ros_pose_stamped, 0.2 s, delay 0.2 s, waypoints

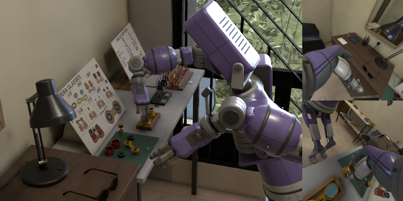R 478 -295 89, 0 1 -100, -30 95 1, 23, tips 15 28 124, 24 66 126, 6 66 125, -10 43 56. L 296 363 382, 48 -57 -67, -62 -76 20, 96, tips 15 12 123, 21 -106 124, 4 -106 125, -13 -107 122. Base. Camera 162 1536 1169, 14 -87 -48, -99 -14 -2
right_pose: {position: {x: 0.4778, y: -0.2952, z: 0.0886}, orientation: {x: -0.150, y: 0.989, z: 0.004, w: 0.002}}
right_gripper: {position: 0.0233}
right_thumb: {thumb_x: 0.0151, thumb_y: 0.0278, thumb_z: 0.1245}
right_index: {index_x: 0.0243, index_y: 0.0664, index_z: 0.1257}
right_middle: {middle_x: 0.0062, middle_y: 0.0659, middle_z: 0.1251}
right_ring: {ring_x: -0.0104, ring_y: 0.0428, ring_z: 0.0562}
left_pose: {position: {x: 0.2960, y: 0.3630, z: 0.3824}, orientation: {x: 0.873, y: -0.269, z: 0.342, w: 0.222}}
left_gripper: {position: 0.0960}
left_thumb: {thumb_x: 0.0150, thumb_y: 0.0120, thumb_z: 0.1231}
left_index: {index_x: 0.0211, index_y: -0.1056, index_z: 0.1242}
left_middle: {middle_x: 0.0040, middle_y: -0.1062, middle_z: 0.1253}
left_ring: {ring_x: -0.0126, ring_y: -0.1069, ring_z: 0.1215}
base: {forward: 0.0000, left: 0.0000, turn_left: 0.000}

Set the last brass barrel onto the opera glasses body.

right_pose: {position: {x: 0.4825, y: -0.3578, z: 0.0716}, orientation: {x: -0.254, y: 0.967, z: -0.001, w: -0.001}}
right_gripper: {position: 0.0093}
right_thumb: {thumb_x: 0.0171, thumb_y: 0.0482, thumb_z: 0.1179}
right_index: {index_x: 0.0227, index_y: 0.0547, index_z: 0.1227}
right_middle: {middle_x: 0.0060, middle_y: 0.0560, middle_z: 0.1214}
right_ring: {ring_x: -0.0103, ring_y: 0.0420, ring_z: 0.0567}
left_pose: {position: {x: 0.2955, y: 0.3631, z: 0.3832}, orientation: {x: 0.873, y: -0.269, z: 0.342, w: 0.222}}
